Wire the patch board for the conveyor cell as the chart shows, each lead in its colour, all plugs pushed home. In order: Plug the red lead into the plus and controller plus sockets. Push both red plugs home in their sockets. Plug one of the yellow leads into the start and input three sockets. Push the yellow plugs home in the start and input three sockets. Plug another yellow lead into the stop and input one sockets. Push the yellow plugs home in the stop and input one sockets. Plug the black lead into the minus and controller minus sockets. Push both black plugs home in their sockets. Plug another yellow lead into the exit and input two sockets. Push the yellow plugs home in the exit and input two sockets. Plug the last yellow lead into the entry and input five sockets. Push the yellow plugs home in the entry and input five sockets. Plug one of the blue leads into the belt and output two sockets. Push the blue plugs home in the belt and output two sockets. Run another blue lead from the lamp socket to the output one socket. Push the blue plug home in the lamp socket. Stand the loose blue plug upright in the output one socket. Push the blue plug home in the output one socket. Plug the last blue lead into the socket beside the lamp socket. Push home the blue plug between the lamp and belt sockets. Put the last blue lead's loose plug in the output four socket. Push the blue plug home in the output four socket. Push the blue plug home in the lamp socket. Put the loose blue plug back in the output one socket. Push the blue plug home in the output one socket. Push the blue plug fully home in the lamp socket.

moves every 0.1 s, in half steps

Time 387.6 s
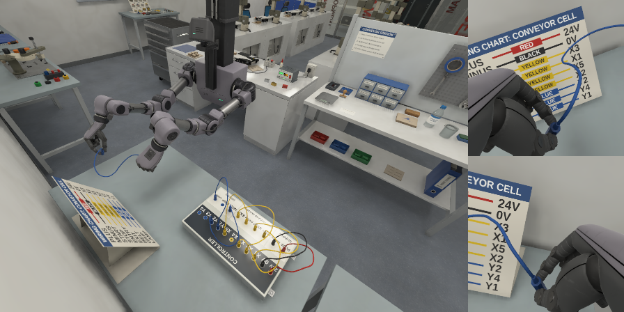C543 R356680437524593472421502438001t513535624i521558625m505544566r488541558l473539553e407663527 L419675410480594529562489578001t513465624i521443625m505455563r488457556l472460551e479662477

R540444449476498471500t501508498i499492497m500501498r500501499l500501499 L452438529529504526500
R544444444476496471500t502506499i500493498r500501498l500501498 L447438533529504526500
R547444444476496471500t502508498m500501498 L446440534528504524500
R541454451479498476500t503509497i500492497 L451450531525504519500
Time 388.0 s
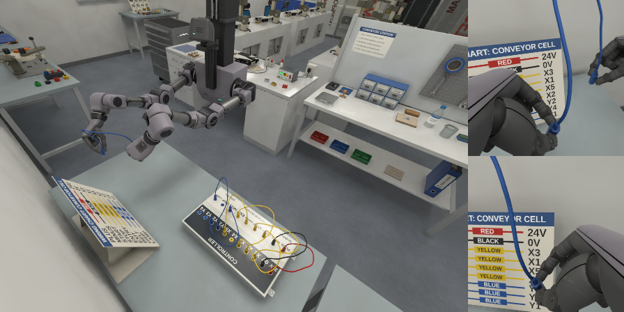C543 R366666424546578456424508435000t512536624i521558625m505545564r488542557l472540552e406652526 L406660419465578551567483572001t513465624i521443625m505455563r488457556l472460551e479650476

R533466463483500482500t502510497i499490496m500500499 L463462524520504515500
R520482479491500489500r500501499 L480480513511502509500t504489497
Rt502508498i499492497 L493492504t504491498i499509497
Rt503505499i500495499 Lt504495499i500505498
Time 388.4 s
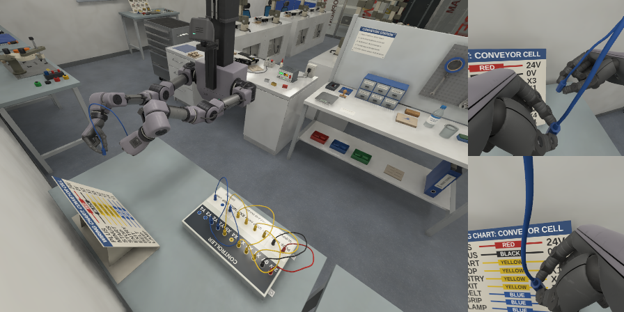C543 R371661418552570451425510434000t512536624i521557625m505545563r488543556l472540551e407647525 L401655422460571559570482569001t513465624i521443625m505455563r488457556l472460551e479643476

Rt503503499i500497499m500500501r500499502l500500501 Lt503496499i500504499m500500502r500501501l500501501
R500500500i500496499m500500502l500499501 Lr500501502l500501502
Rt502504499m500499503r500499503l500499502 Lm500501503r500501503
L499502498t501495499l500500502
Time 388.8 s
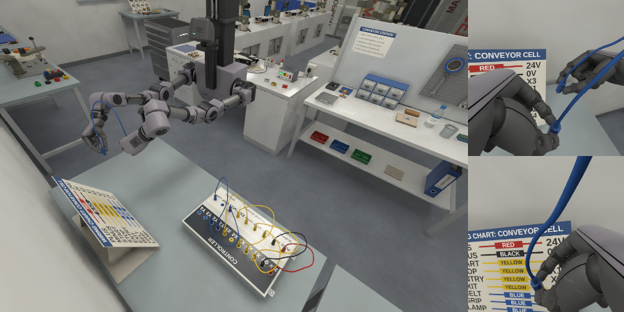C543 R371661418552570451425510434001t513535624i521558625m505544565r488542558l472539553e407647525 L401655422460571559570482569002t515466624i521442626m505456565r488458558l472461552e479643476

L501502497
hold
hold
L500500500
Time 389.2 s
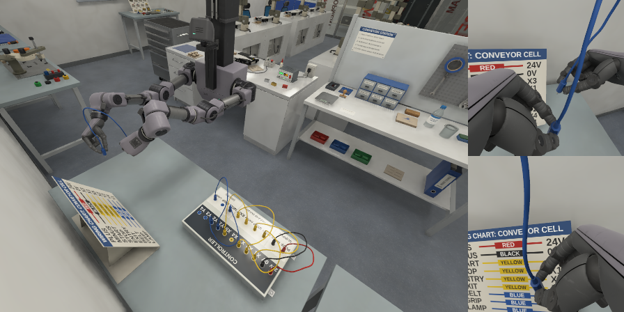C543 R371661418552570451425510434000t513536624i521558626m505544566r488542559l473539553e407648525 L401655422460571559570482569001t514466625i521442626m505456566r488458559l472461554e479643476

hold
hold
hold
hold
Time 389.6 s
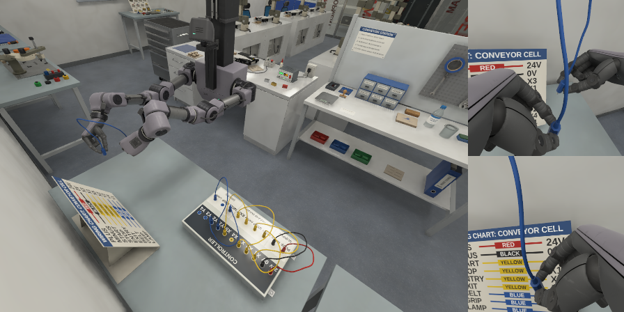C543 R371661418552570451425510434000t513536624i521558626m505544566r488542559l473539553e407648525 L401655422460571558570482569001t514466625i521442626m505456566r488458559l472461554e479643476

hold
hold
hold
hold
Lt500495498m500500501
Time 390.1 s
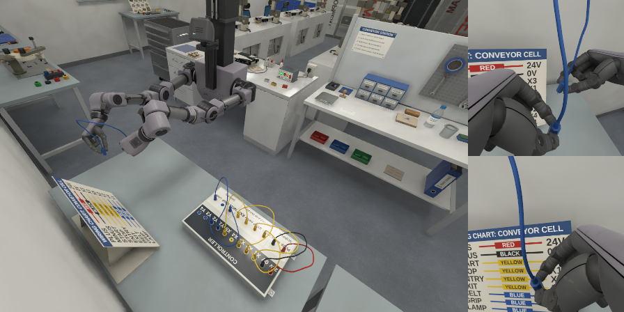C543 R371661418552570451425510434000t513536624i521558626m505544566r488542559l473539553e407647525 L401655422460571558570482569001t514466625i521442626m505456566r488458559l472461554e479643476

hold
hold
hold
hold
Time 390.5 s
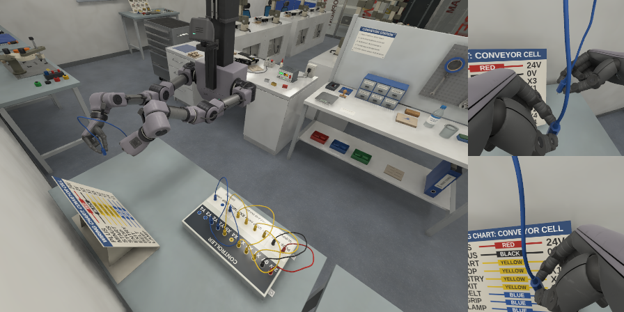C543 R371661418552570451425510434000t513536624i521558626m505544566r488542559l473539553e407647525 L401655422460571559570482569001t513466624i521442626m505456567r488458559l472461554e479643476

hold
hold
hold
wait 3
B500501500
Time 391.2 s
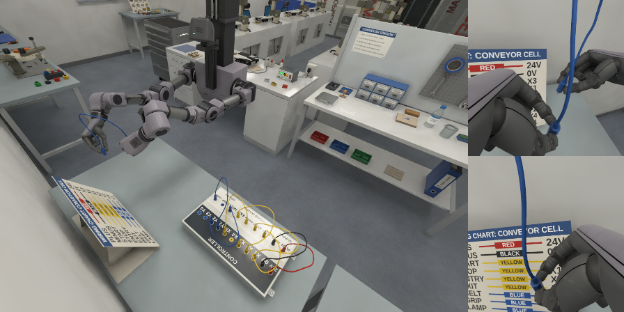C543 R371661418552570451425510434000t513536624i521558626m505544566r488542559l473539553e407647525 L401655422460571558570482569001t513466624i521442626m505456567r488458559l472461554e479643476

B500506501
B500516503
B499527506
B499539508
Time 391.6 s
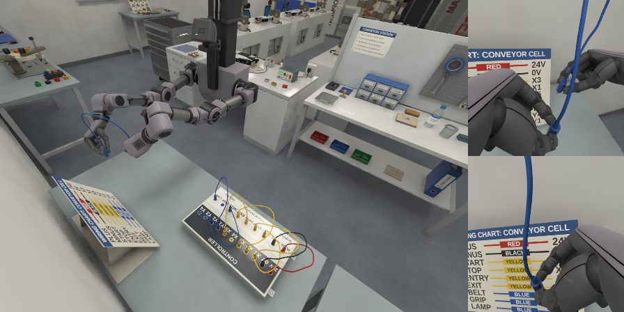C543 R375661416552570451425510434000t513536624i521558626m505544566r488542559l473539553e412647522 L405655420460571558570482570001t513466624i521442626m505456567r488458559l472461554e484643473

R505500497 B498549510
B498557511
B498562512
B498568513
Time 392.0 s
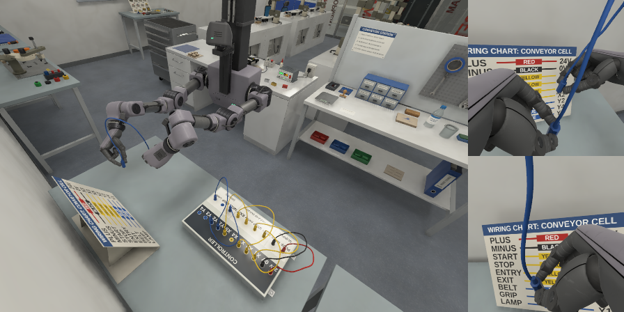C543 R401661399554570453428510432000t513536624i521558626m505544566r488542559l473539553e433647507 L431655404458571557567482572001t513466624i521442626m505456567r488458559l472461554e507643461

B498570514
B497571514
B497568513
B498565513
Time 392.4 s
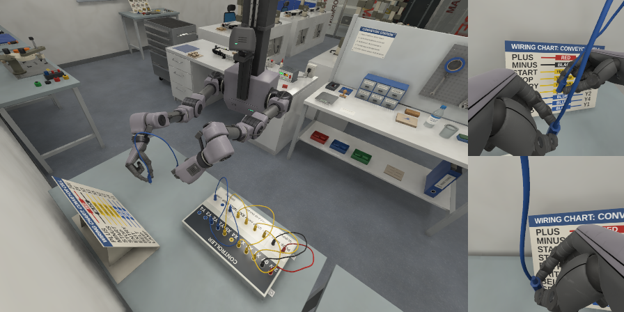C543 R434661381556570455430510429000t513536624i521558626m505544566r488542559l473539553e461647490 L463655387456571555564482575001t513466624i521442626m505456567r488458559l472461554e536643447

B498560512
B498553510
B499544508
B499533507
